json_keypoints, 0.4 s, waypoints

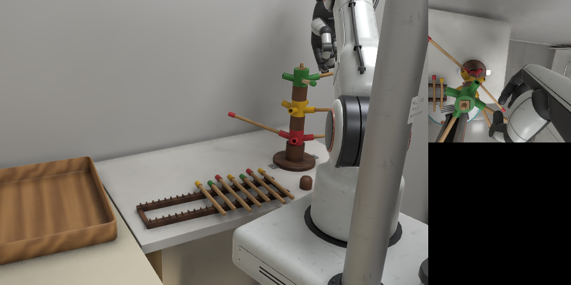R 457 -416 292, -65 50 -57, 33 -50 -80, 5, tips 24 48 155, 26 86 157, 9 61 105, -14 57 94, -30 55 85. Base. Camera -327 658 617, 70 -59 -40, -64 -77 2
{"arm": {"points": [534.2, -475.9, 360.6, 452.5, -409.4, 301.8, 460.6, -421.7, 281.8], "thumb": [24.4, 47.5, 155.0], "index": [25.6, 86.1, 156.9], "middle": [8.8, 61.3, 105.4], "ring": [-14.0, 56.8, 93.9], "little": [-30.2, 55.4, 84.6]}, "base": [0.0, 0.0, 0.000]}

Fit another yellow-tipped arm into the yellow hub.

{"arm": {"points": [562.2, -419.0, 396.2, 475.6, -381.0, 321.3, 491.7, -386.8, 303.8], "thumb": [24.5, 47.6, 155.0], "index": [25.5, 85.8, 156.7], "middle": [8.6, 61.5, 104.9], "ring": [-13.9, 56.7, 93.0], "little": [-29.9, 55.5, 84.3]}, "base": [-0.1, 0.0, 0.000]}
